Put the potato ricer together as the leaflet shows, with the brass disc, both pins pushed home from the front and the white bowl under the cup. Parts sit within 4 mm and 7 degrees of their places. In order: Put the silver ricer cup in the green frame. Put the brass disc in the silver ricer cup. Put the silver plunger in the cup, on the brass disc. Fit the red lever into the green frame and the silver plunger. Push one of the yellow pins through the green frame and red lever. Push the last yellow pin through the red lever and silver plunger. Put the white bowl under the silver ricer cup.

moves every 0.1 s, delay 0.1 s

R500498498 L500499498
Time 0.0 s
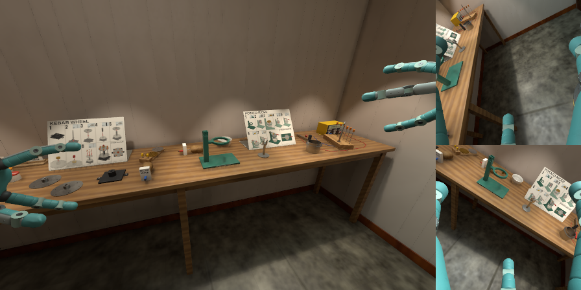C523 R594511347451532581587510549142t500418647i571541647m429541647e630558277 L423549314590529531534496406142t500582647i571459647m429459647e374582246 E467523

R500497498 L500497498
R500493498e500495501 L500493498e500494501
R499487498e500489501 L500487498e500488501
R499480499e500482502 L500480499e500481501
R499474498e499476502 L499474499e500476501
R500472498e499474502 L499472499e501474502
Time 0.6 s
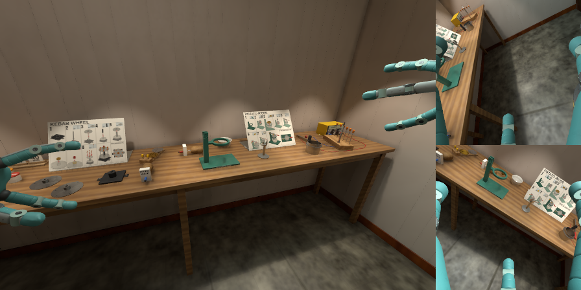C523 R594510347451532581587510549142t500418647i571541647m429541647e630557277 L423548313590529531534496406142t500582647i571459647m429459647e374581246 E467523

R500469498e499472502 L499470498e501472501
R500469498e500471502 L500470498e501471501
R500468499e500470502 L500469498e500470500
R500469498e500470501 L500470498e500471500
R499471498e500472501 L500472498e500472500
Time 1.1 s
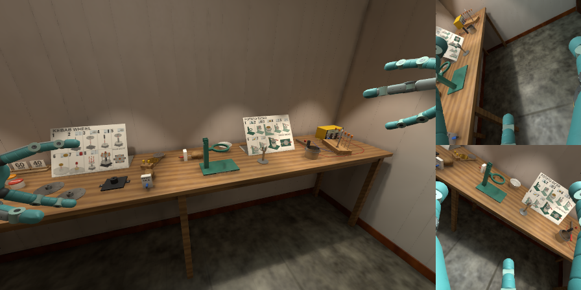C523 R595509347451532581587510549142t500418647i571541647m429541647e630556278 L423547314590529531534496406142t500582647i571459647m429459647e374581247 E467523

R499471498e500473501 L500471498e500472500
R499470498e500472501 L500471498e500472501
R500473498e500474501 L500473498e500474501
R500474498e500476501 L499475498e501476501
R500473498e500475501 L499474498e501475501
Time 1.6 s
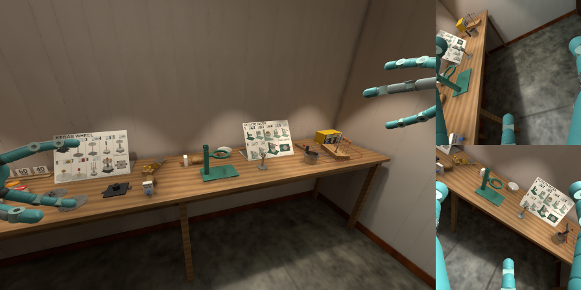C523 R594509347451532581587510549142t500418647i571541647m429541647e630555277 L423547313590529531534496406142t500582647i571459647m429459647e374579247 E467523

R500471498e500473501 L500472498e501473501
R499471498e500472501 L500471498e500471500
R499470498e500472501 L500470498e500471500
R500471498e500473501 L500471498e500472500
R500472498e500473501 L500472498e500472501
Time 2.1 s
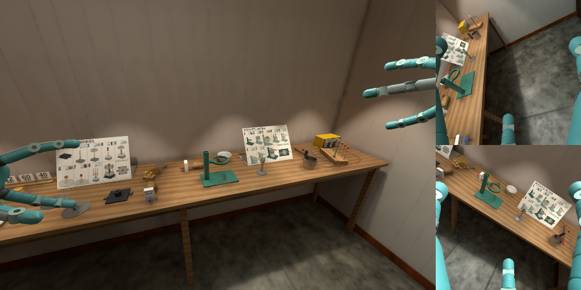C523 R594509347451532581587510549142t500418647i571541647m429541647e630556277 L423547313590529531534496406142t500582647i571459647m429459647e374581247 E467523

R500472498e500474502 L500473499e500473501
R500473498e500475502 L499474499e501474501
R499474498e500476501 L499475498e501475500
R499478498e500479500 L499478498e501478499
R499483498e500484499 L500483498e501483499
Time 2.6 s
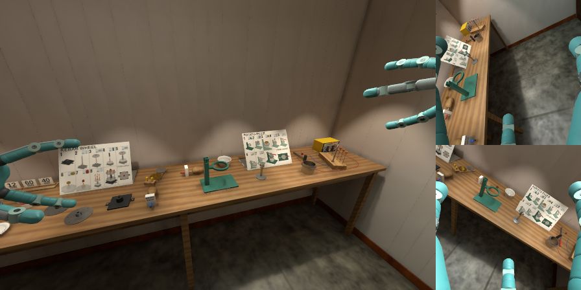C523 R595509347451532581587510549142t500418647i571541647m429541647e630556277 L423547314590529531534496406142t500582647i571459647m429459647e374581247 E467523

hold
R500495498
hold
hold
hold
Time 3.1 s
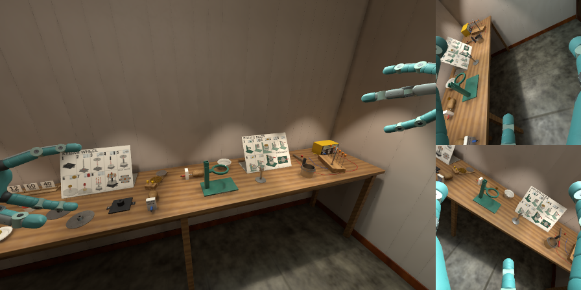C523 R595511347451532581587510549142t500418647i571541647m429541647e630558277 L423549314590529531534496406142t500582647i571459647m429459647e374582246 E467523

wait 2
R491498504499497501500
R481500512498494502500
R466502523496489504500
R454505531495486505500
R446507534493484507500
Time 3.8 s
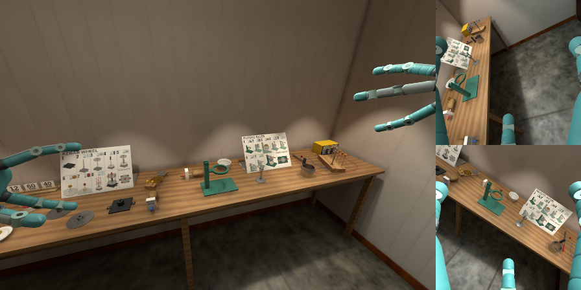C523 R590511351446532578584512553142t500418647i571541647m429541647e629558281 L423549314590529531534496406142t500582647i571459647m429459647e374582247 E467523

R442509534493484508500
R440511531492484509500
R440513529491485510500
R439515526490485511500
R439517525489486513500
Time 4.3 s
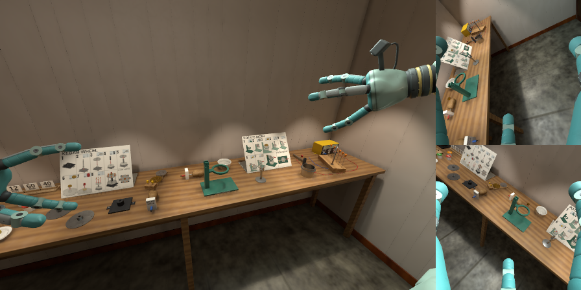C523 R566516364427533560568527568142t500418647i571541647m429541647e624557296 L423549313590529531534496406142t500582647i571459647m429459647e374582246 E467523

R440520524488487514500
R441521522486489515500
R443522520485491515500
R445522517485492515500
R449523515485493515500
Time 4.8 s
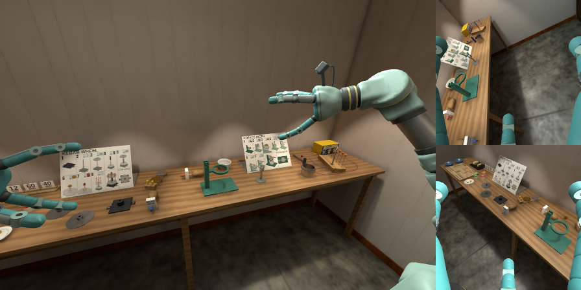C523 R542524374412526540548551572142t500418647i571541647m429541647e619557305 L423549313590529531534496406142t500582647i571459647m429459647e374582246 E467523

R452523514484495516500
R455524513484497516500
R458524512483498516500
R461524511483499515500
R464524511482500515500
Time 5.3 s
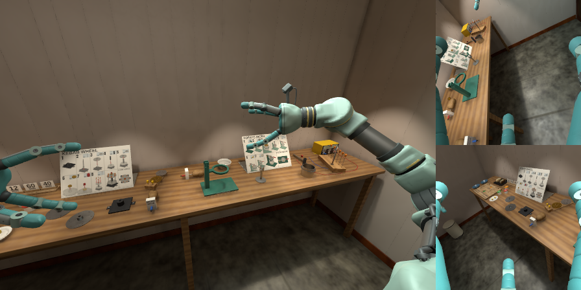C523 R522534380405514529529574560142t500418647i571541647m429541647e615557312 L423549313590529531534496406142t500582647i571459647m429459647e374582246 E467523

R467524510482502514500
R470525510482503513500
R472525509482504513500
R475525509481505512500
R477526509481506512500
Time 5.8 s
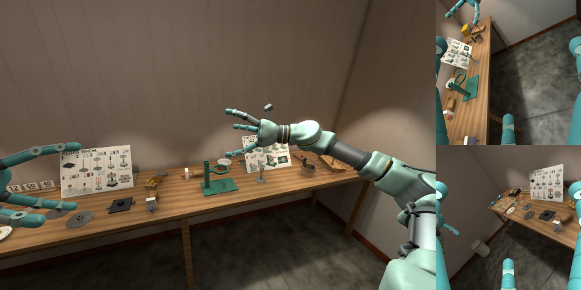C523 R509544385404502529514591538142t500418647i571541647m429541647e611559317 L423549313590529531534496406142t500582647i571459647m429459647e374582246 E467523

R479526509481507511500
R482527508481508510500
R484528508480509510500
R486529507480509509500
R487529506480509508500
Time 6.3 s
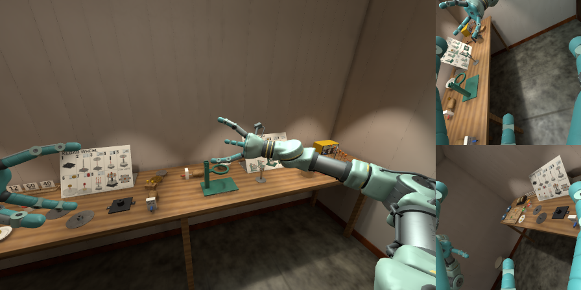C523 R501555389408496538501599512142t500418647i571541647m429541647e608562320 L423549313590529531534496406142t500582647i571459647m429459647e374582246 E467523

R489530505480510507500
R490531504480510506500
R492532503480511506500
R493532501480511505500e493519505
R495532500480511504500
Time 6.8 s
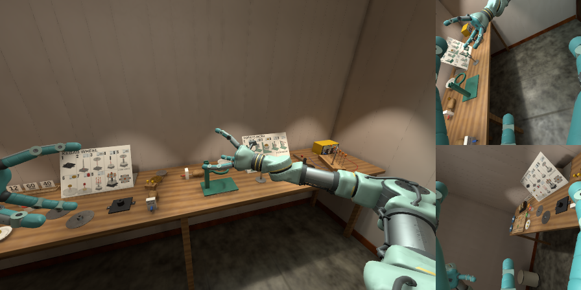C523 R496568393414500551490598484142t500418647i571541647m429541647e606567323 L423549313590529531534496406142t500582647i571459647m429459647e374582246 E467523

R496533498480511503500
R496533496480511502500
R496532494480511502500
R497531493480511501500
R497531490480511500500
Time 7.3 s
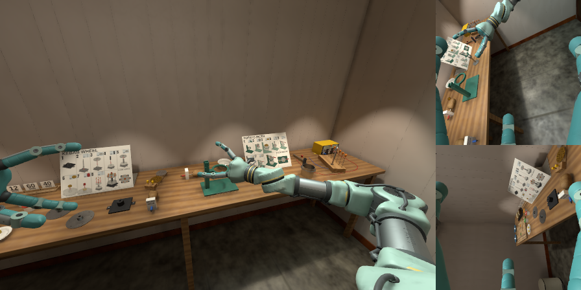C523 R495582393423512562481589459142t500418647i571541647m429541647e603573324 L423549313590529531534496406142t500582647i571459647m429459647e374582246 E467523

R498530488480511499500
R498529485480511499500
R498528482479510498500
R498526480479510497500
R498524477479509496500
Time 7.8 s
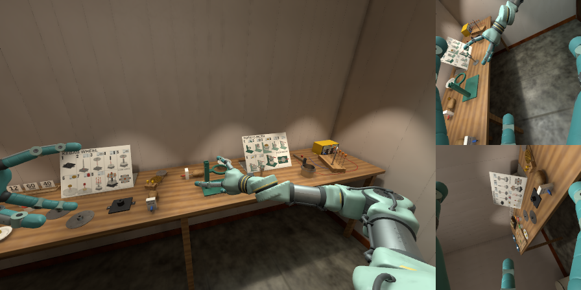C523 R494595389433531567473575439142t500418647i571541647m429541647e600576326 L423549313590529531534496406142t500582647i571459647m429459647e374582246 E467523

R497521474480508495500
R497517475483506496500
R498511479487504496500
R499506486492502497500
hold
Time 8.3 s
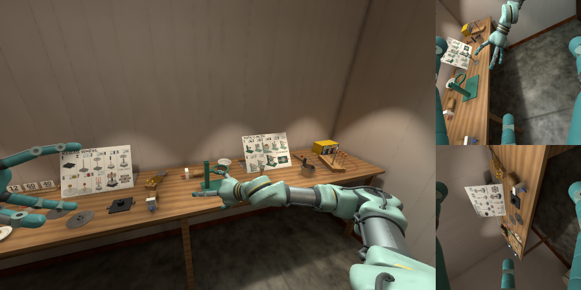C523 R494605380442553563470557424142t500418647i571541647m429541647e597577329 L423549313590529531534496406142t500582647i571459647m429459647e375582246 E467523

R500499496498501499500
hold
hold
hold
hold
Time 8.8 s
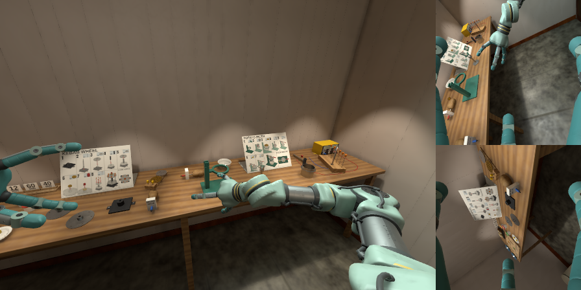C523 R493605379444555562469555423142t500418647i571541647m429541647e596577330 L423549313590529531534496406142t500582647i571459647m429459647e375582246 E467523

hold
hold
R500497497
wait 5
L500498498500500499500
L500497498500499498500e499501498
L500496498500498496500e498501497
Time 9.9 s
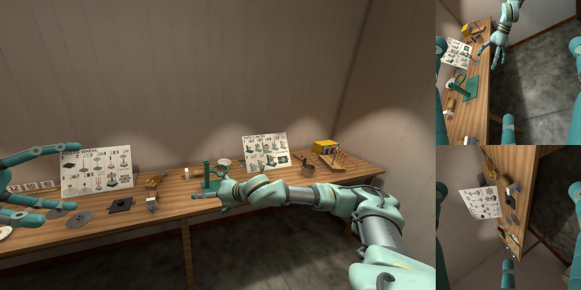C523 R493605378444555562469556423142t500418647i571541647m429541647e596577330 L423549313591529531534496406142t500582647i571459647m429459647e375582246 E467523

L500494498500497495500e496501493
L500492498500497493500e496502492
L500490498500496491500e496505490
L499489498499495489500e495505489
L498486498499494486500e494506486
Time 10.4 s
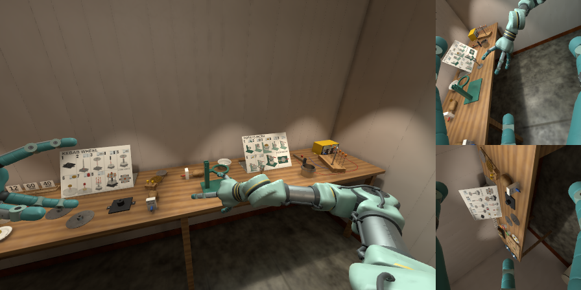C523 R493605378444555562469556423142t500418647i571541647m429541647e596577330 L424546313591521535537493407142t500582647i571459647m429459647e373583243 E467523

L497484497498494484500e494506485
L496482497497494481500e493506482
L494480496496494479500e494507483
L492478496495493477500e493507480
L489476497493493474500e493507479
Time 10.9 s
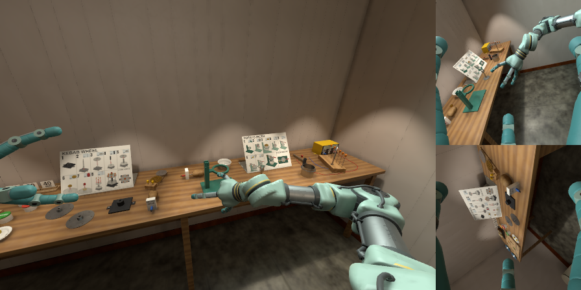C523 R493605378444555562469556423142t500418647i571541647m429541647e596577330 L422539313591501542542479411142t500582647i571459647m429459647e370585236 E467523

L486475497491492471500e493507477
L482475498489492469500e493507476
L478477498488492467500e493506474
L473479499487493465500e494507474
L468482501485493462500e494505473
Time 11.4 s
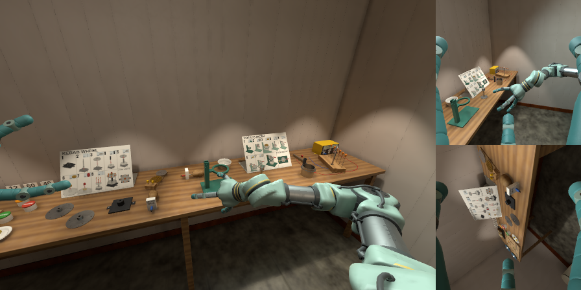C523 R493605378444555562469555423142t500418647i571541647m429541647e596577330 L415529313579472554536451421142t500582647i571459647m429459647e367588226 E467523

L463487503483492461500e495506473
L459493504481492459500e495504472
L455500505480491459500e496504471
L452508506479491458500e496503471
L450517506478490458500e497502472
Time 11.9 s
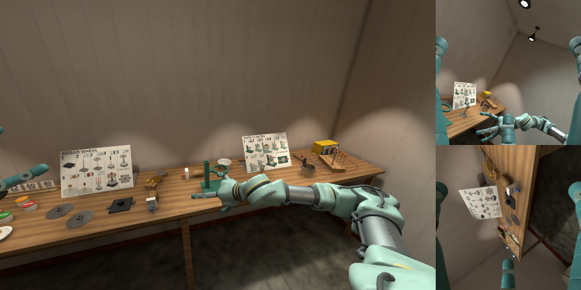C523 R493605378444555562469556423142t500418647i571541647m429541647e596577330 L397525316547451573503418443142t500582647i571459647m429459647e364589212 E467523

L449526506478490458500
L450534504477489458500
R500498499 L451542502477488459500e498498473
L454550499477487461500
L458556495477487463500
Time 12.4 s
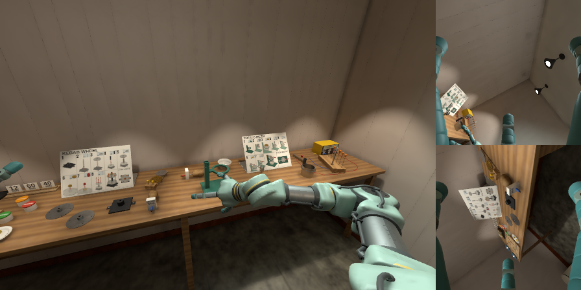C523 R493605379444555562469556423142t500418647i571541647m429541647e596577330 L375539319507462592459415467142t500582647i571459647m429459647e363589200 E467523

L462561491477486465500
L466562487477486467500
L471563483477485470500
L476562479478486473500
L480559476479486475500
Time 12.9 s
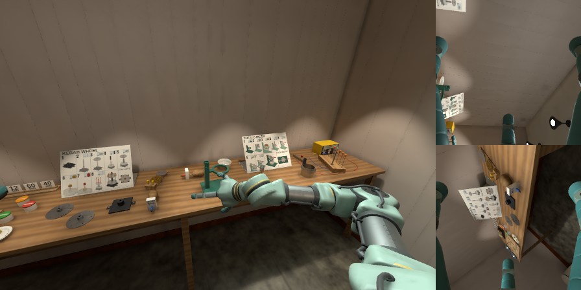C523 R493605379444555562469556423142t500418647i571541647m429541647e596577330 L362563315480492598431431480142t500582647i571459647m429459647e363588192 E467523

L484555474481486478500
L487550473482487481500
L490546473484488484500
L493540475486490487500
L495534477488491489500
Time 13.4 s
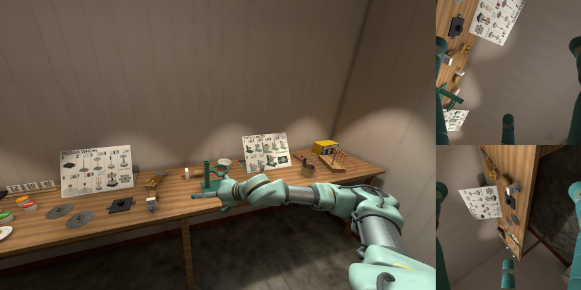C523 R493605379444555562469556423142t500418647i571541647m429541647e596577330 L355588304464527590416449482142t500582647i571459647m429459647e363585183 E467523

L497527480490492491500
L498520483491494493500
L499514487494496495500
L500508491496497497500
hold
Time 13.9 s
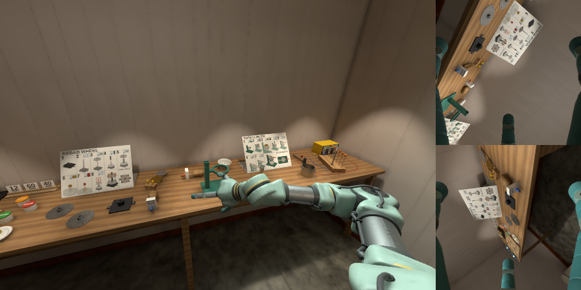C523 R493605379444555562469556423142t500418647i571541647m429541647e596577330 L353596298461539583413455480142t500582647i571459647m429459647e364583181 E467523

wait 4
L500498499
L501497498
hold
L501497498
hold
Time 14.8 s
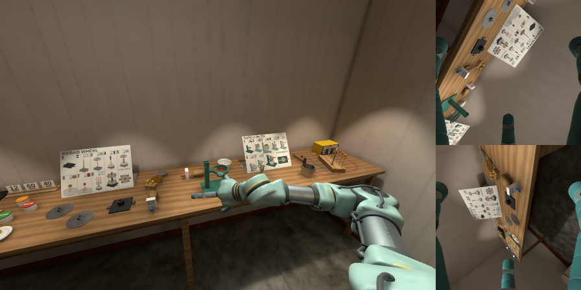C523 R493605379444555562469556423142t500418647i571541647m429541647e596577330 L353597297460541582413456479142t500582647i571459647m429459647e364583180 E467523

hold
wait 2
B503498498
B507494494
B513490489
B517486486
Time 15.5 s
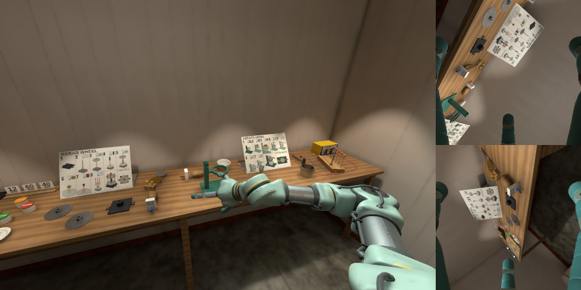C523 R493604379444555562470556423142t500418647i571541647m429541647e597577333 L353597298460540582413456479142t500582647i571459647m429459647e364583184 E467523

B522483482
B526479479
B531476475
B534472472
B538469468
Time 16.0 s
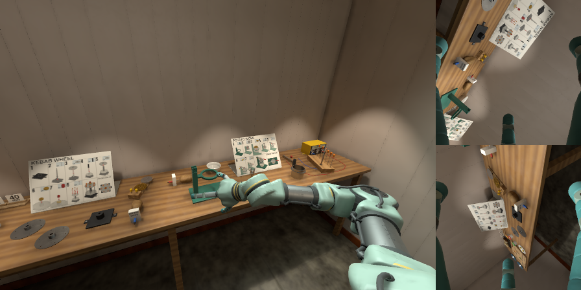C523 R493605379444555562470556423142t500418647i571541647m429541647e596577331 L353597298460541582413456479142t500582647i571459647m429459647e364583181 E467523

B541466465
B545463462
B548461460
B550459458
B552456456
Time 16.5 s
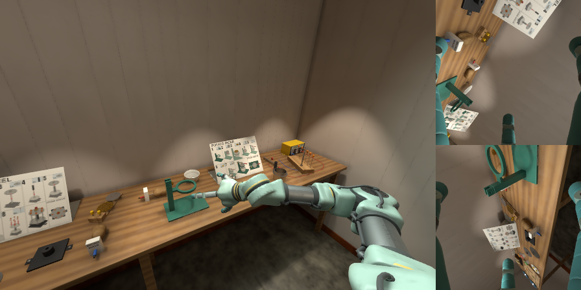C523 R493605379444555562470556423142t500418647i571541647m429541647e596577331 L353597298460541582413456479142t500582647i571459647m429459647e364583181 E467523

B554454454
B556453453
B557452451
B558451451
B559451450
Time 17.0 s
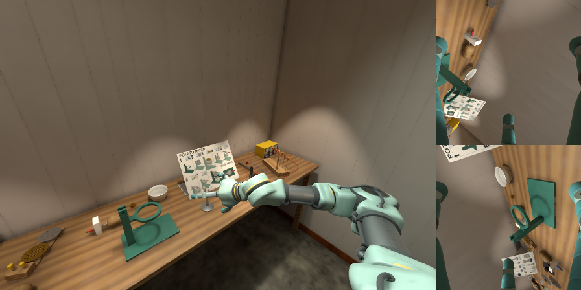C523 R494605379444555562470556423142t500418647i571541647m429541647e599577333 L354597297460541582413456479142t500582647i571459647m429459647e364583187 E467523

B559451450
B558451450
B558451451
B557452452
B556453453
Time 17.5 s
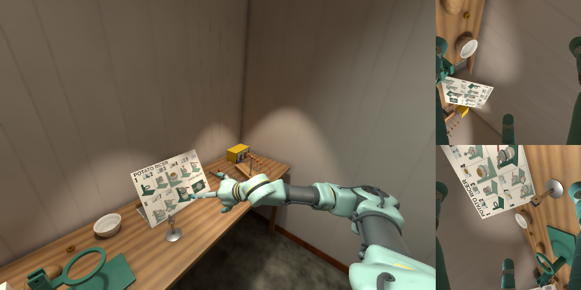C523 R494605378444555562470556423142t500418647i571541647m429541647e597577330 L354597297460541582413456479142t500582647i571459647m429459647e364583180 E467523

B554455455
B552457456
B549459458
B547461461
B544464464
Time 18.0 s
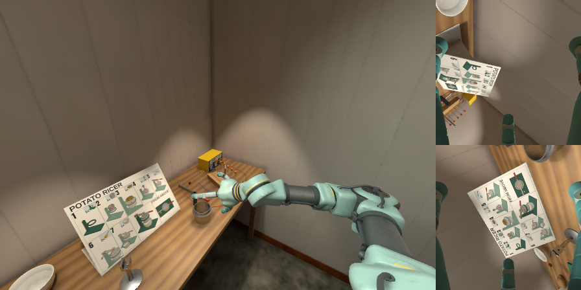C523 R494605378444555562470555423142t500418647i571541647m429541647e596576329 L354597297460541582413456479142t500582647i571459647m429459647e364583179 E467523

B541467466
B537470468
B533473472
B529476476
B525480479
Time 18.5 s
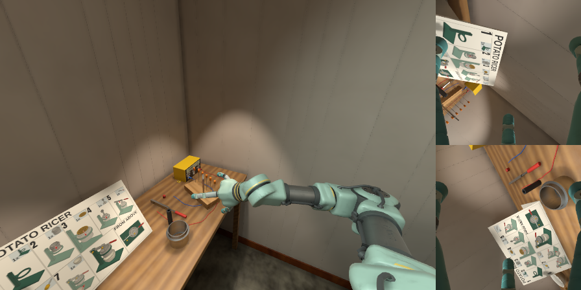C523 R494605378444555562470555423142t500418647i571541647m429541647e596576329 L354597297460541582413456479142t500582647i571459647m429459647e364583179 E467523

B521484483
B516487487
B511491491
B506495494
hold
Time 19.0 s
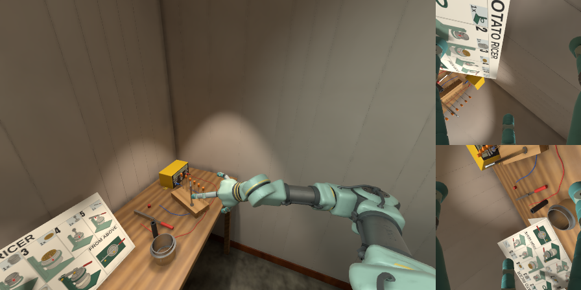C523 R493605378444555562469555423142t500418647i571541647m429541647e596576329 L354597297460541582413456479142t500582647i571459647m429459647e364583179 E467523

hold
hold
hold
hold
hold
